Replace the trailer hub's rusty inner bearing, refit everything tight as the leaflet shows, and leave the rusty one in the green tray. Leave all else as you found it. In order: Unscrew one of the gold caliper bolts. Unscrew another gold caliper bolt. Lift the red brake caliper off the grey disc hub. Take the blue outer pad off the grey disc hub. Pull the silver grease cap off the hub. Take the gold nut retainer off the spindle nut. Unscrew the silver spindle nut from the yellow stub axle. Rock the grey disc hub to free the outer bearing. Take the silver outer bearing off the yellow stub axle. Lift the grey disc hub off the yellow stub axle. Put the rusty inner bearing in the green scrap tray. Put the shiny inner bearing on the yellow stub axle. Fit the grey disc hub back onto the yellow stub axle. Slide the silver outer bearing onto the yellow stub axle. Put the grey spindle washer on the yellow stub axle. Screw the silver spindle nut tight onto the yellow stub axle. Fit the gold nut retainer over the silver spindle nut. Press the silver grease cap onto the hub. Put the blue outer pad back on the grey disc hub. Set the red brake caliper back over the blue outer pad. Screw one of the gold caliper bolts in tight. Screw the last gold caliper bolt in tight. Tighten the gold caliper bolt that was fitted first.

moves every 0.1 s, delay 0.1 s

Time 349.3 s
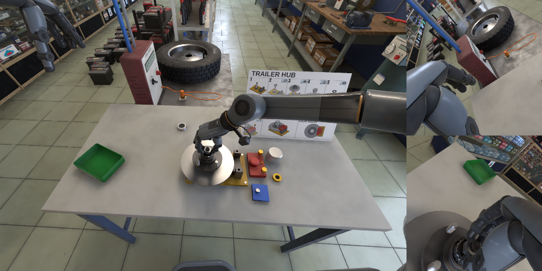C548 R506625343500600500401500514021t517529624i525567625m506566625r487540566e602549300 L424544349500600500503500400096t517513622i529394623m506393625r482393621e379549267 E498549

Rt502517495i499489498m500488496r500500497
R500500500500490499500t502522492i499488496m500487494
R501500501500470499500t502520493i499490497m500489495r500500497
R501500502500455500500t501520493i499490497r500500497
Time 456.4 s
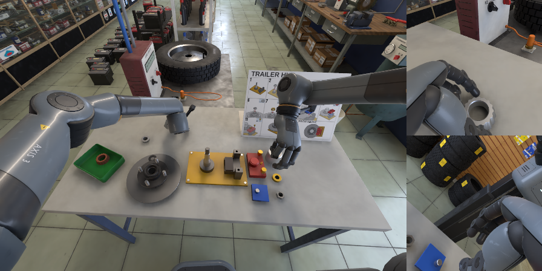C548 R560614326479596482495480402032t517523624i526571625m506570625r487540567e604531294 L476654397533587538583493444031t517485624i527419625m506456575r487460567e434559311 E498549

Lt500496500
Lt500496500
Lt500497500
Lt500496500
Lt500496500
Lt500499500i500502500
Lt500494499i499508499m500500498r500500498
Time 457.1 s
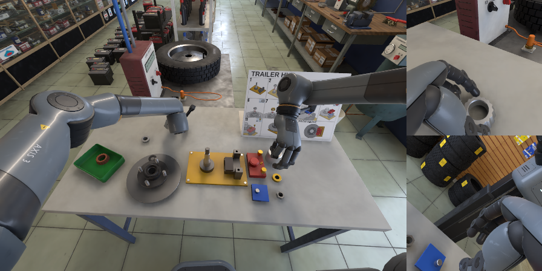C548 R560614326479596482495480402032t517523624i526571625m506570625r487540567e604531294 L476654397533587538583493444026t517480624i527420625m506456575r487460567e434559311 E498549

Lt501487497i499515498m500500497r500500497
Lt501482495i498519496m500500497r500500497
Lm500500497r500500497
Lt502481496i498520496m500500497r500500497
Lt503481496m500500497r500500497
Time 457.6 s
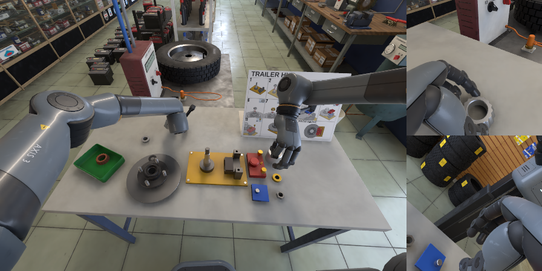C548 R560614326479596482495480402032t517523624i526571625m506570625r487540567e604531294 L476654397533587538583493444022t515478623i526423625m506456571r487460563e434559311 E498549

Lm500500497r500500497
L500498500t504481496m500500497r500500497
L500488499
L501474498m500500497r500499498
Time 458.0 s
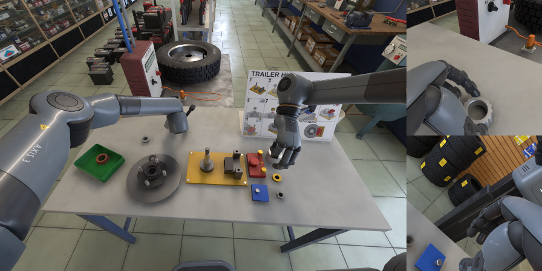C548 R560614326479596482495480402032t517523624i526571625m506570625r487540567e604531294 L476654397533587537583492444022t515478623i526423625m506456567r487460559e433558311 E498549

L503459493
L507449486
L510443482m500499498r500499499e486459494
L512444478500502500500e487460492
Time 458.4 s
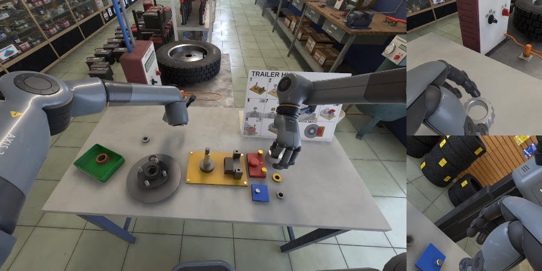C548 R560614326479596482495480402032t517523624i526571625m506570625r487540567e604531294 L478635393533586538583493444022t515478623i526423625m506456565r487459558e427543310 E498549

L516452469500507500500e483463488
L521463460499513500500e482468486
L525479453499519500500e484476487
L527494448500523500500
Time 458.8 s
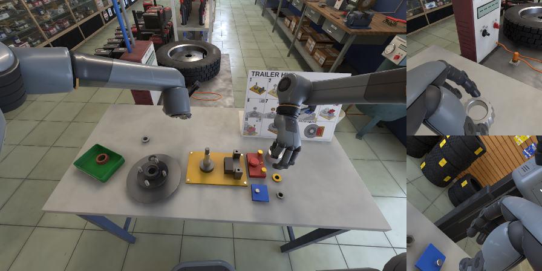C548 R560614326479596482495480402032t517523624i526571625m506570625r487540567e604531294 L485616378538586533574493433023t515478623i526423625m506455563r487458557e420529304 E498549

L528501446500525500500
L529502447499526500500
L529503447499526500500t505480495r500499499
L526502450500524500500
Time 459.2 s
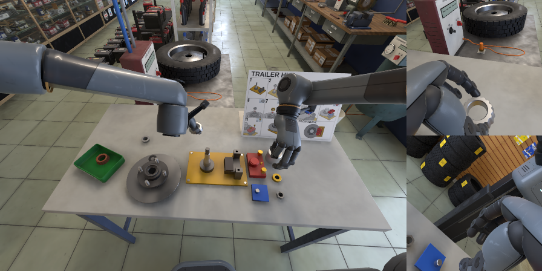C548 R560614326479596482495480402032t517523624i526571625m506570625r487540567e604531294 L498617354547587516544493411023t515478623i526423625m506455563r487458557e415526301 E498549

L516501469500515500500
L505500490
hold
hold
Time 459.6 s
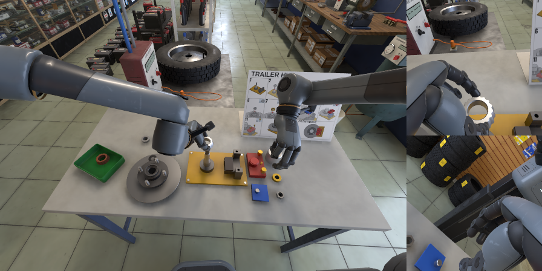C548 R560614326479596482495480402032t517523624i526571625m506570625r487540567e604531294 L503617343550587508527493404023t516478623i526423625m506455563r486457556e414526300 E498549

hold
hold
hold
L500499500
